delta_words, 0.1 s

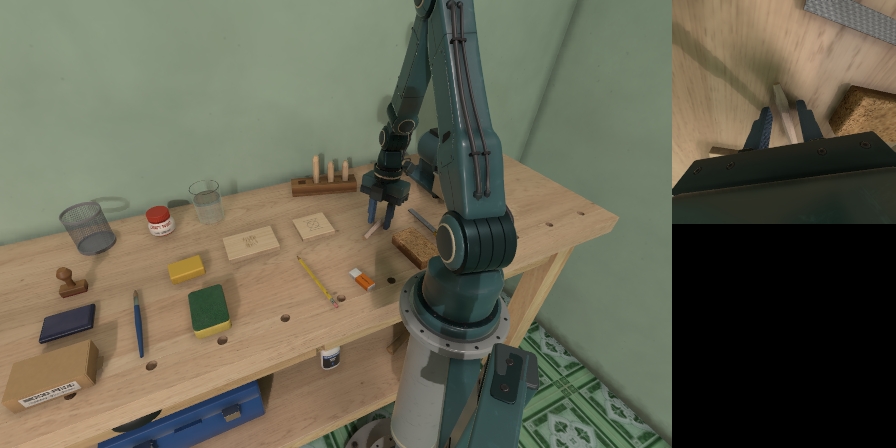R 111 545 711, -9 99 -11, 82 1 -58, 35. Camera 1379, 0 61 79, 100 0 0

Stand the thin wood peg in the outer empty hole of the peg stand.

R right 0 tipaway 0 close 6
